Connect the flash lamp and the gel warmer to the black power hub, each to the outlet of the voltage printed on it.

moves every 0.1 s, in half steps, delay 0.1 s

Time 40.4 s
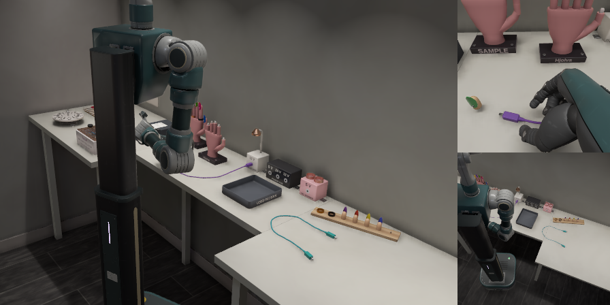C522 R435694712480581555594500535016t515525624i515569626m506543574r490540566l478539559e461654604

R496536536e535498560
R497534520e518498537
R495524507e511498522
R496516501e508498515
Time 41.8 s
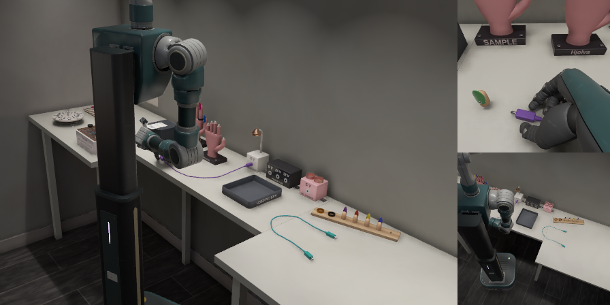C522 R434702718479581555593500536010t516529625i515564626m506543574r490540566l478539559e467654614

Rt499505500i500493500
Rt499506500i501493500
Rt499506500i501493500
Rt500503499i501495499
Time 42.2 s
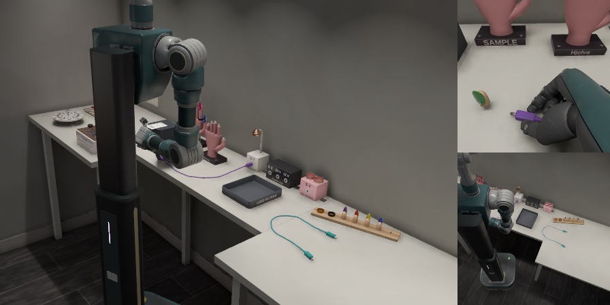C522 R434702718479581555593500536003t516533625i516559627m506543574r490540566l478539559e467654614

Rt500507497i501492496m500500499r500500499l501500499
Rt500512496i502488495m500500497r500500497l501500497
Rt500514495i502488495
R498498500t500513496m500500497r500500497
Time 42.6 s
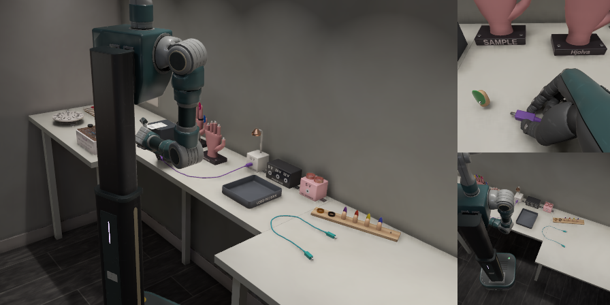C522 R434702718479581555593500536001t516534625i516557626m506544572r490540563l479539557e467654614

R500492500m500500497r500500497l500500498
R507478493500504500500t500510497i502490497m500500497l500500498
R521462483498508500500t500507498i501493498m500500497r500500497l500501498
R540448468496514497500t500506498i501494498m500500497l500501498
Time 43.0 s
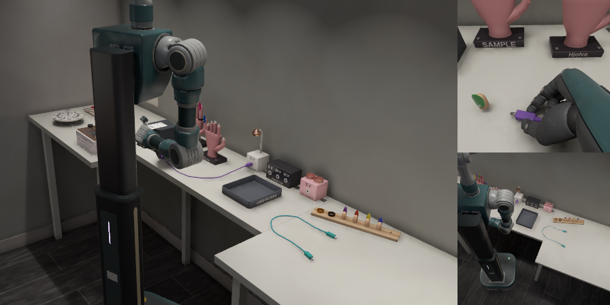C522 R436698717480581555594500534001t516534625i516558626m506544569r490540560l479540555e467654612

R556440454492520497500m500500497r500501498
R569436446492526497500t501507498i501493498e518502460
R574436443492528499500t501509498i501492498r500501499e520502463
R576440441492528499500t501510497i501491497m500501498r500501499l500501499e518500462
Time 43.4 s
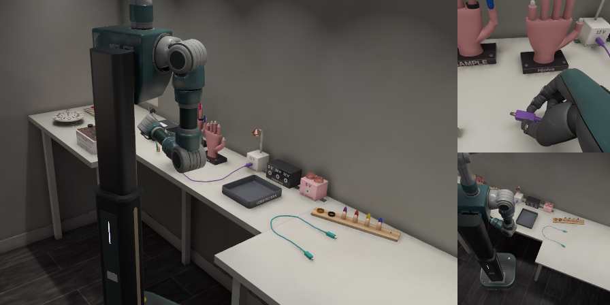C522 R449686707490584553598500518002t516534624i516558626m506544566r490541558l479541553e471654605

R575446439492528499500t500511497i501489496r500501498l500501498e516498462
R577456437492528497500t501511496i502488495m500501498
R580470432494528497500t501512496r499501498
R580482428494528499500i502488496
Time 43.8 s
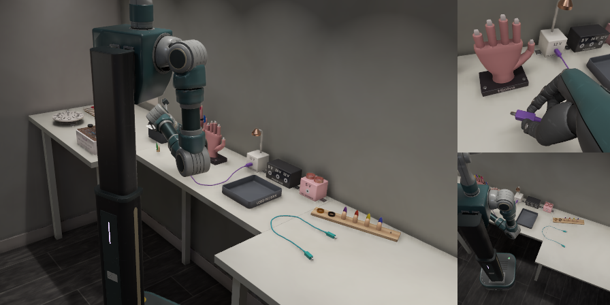C522 R463678695499587550600500502002t516534624i516557626m506545564r490542557l478542551e474654599

R581488424496528499500m500500499e510492435
R581490424496528499500e493488428
R581490422496528499500e474486423
R581490424498528500500e483482428
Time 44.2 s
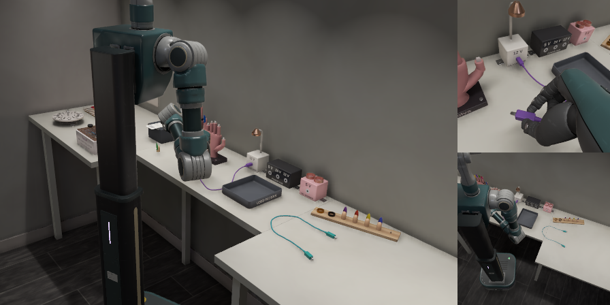C522 R481675680508588547598501483002t516534624i516557626m506545563r490542556l478542551e476652586

R581492424498528498500e484480433
R583492424500528498500t501510497i502490496r500501500e484478437
R583494424500526498500t501509498i502491497e491478440
R584498430502526498500t501508498i501492498e510478449
